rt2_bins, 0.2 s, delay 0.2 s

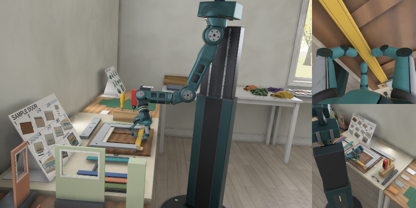R 299 -278 817, 5 -7 -100, -50 -86 3, 37, tips 0 -27 136, 24 14 136, -22 13 136. Base. Camera 1495 523 1379, -83 -50 -24, -53 85 7

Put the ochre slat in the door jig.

0 134 118 128 128 128 128 195 128 128 128 130 130 129 127 128 129 128 128 128
